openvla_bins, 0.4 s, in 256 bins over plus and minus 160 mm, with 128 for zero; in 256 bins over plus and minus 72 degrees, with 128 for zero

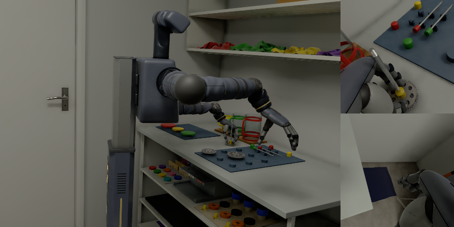R 381 109 1278, -6 98 18, 95 11 -28, 96, tips 15 -12 123, 21 106 124, 4 106 125, -13 107 122, -28 104 102. L 362 164 2143, -7 99 -15, -100 -7 3, 23, tips 15 -28 124, 24 -65 125, 5 -66 125, -10 -42 58, -22 -41 52. Base. Camera 565, 5 -98 -19

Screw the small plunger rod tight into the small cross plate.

128 128 128 128 128 128 255 128 128 128 128 128 128 128 128 128 128 128 128 128 128 128 128 128 126 131 63 115 81 128 128 128 128 128 128 128 128 128 128 128 132 128 129 131 128 128 128
